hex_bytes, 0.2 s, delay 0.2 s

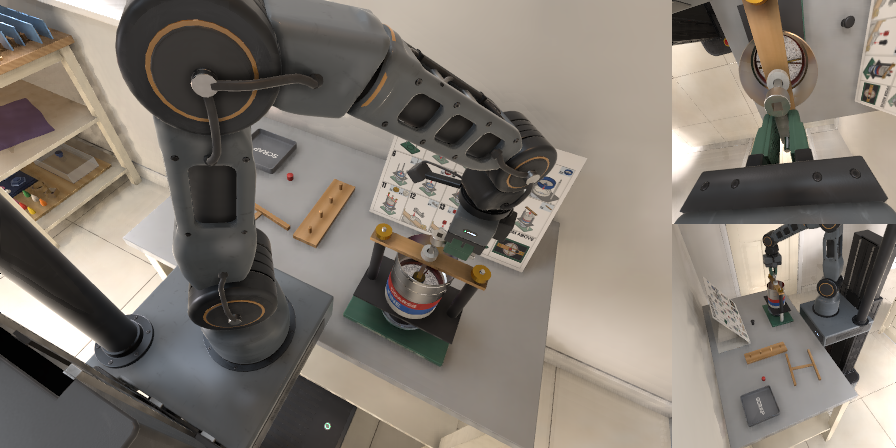R 218 442 317, 1 100 1, 48 -1 88, 15. Base. Camera 741, 4 78 62, 100 -5 0

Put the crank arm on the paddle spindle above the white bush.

7FB80982C800800800FFF800800800
